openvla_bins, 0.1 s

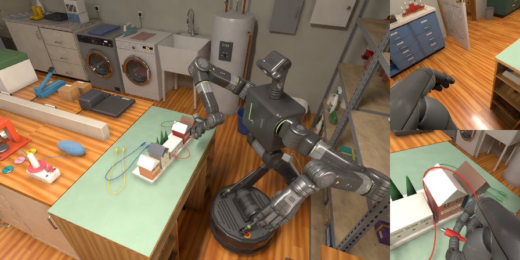R -6 44 1351, -40 81 42, -20 -52 83, 0, tips 18 36 106, 19 56 108, 7 45 62, -10 43 55, -22 43 50. L 252 282 825, -33 54 77, 64 -47 61, 96, tips 15 12 123, 21 -106 124, 4 -106 125, -13 -107 122, -28 -104 102. Base. Camera 1865, 2 -78 -63

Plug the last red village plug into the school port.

127 123 117 129 109 112 0 128 128 128 128 128 128 128 128 128 128 128 128 128 128 128 128 128 128 128 128 128 255 128 128 128 128 128 128 128 128 128 128 128 128 128 128 128 128 128 128
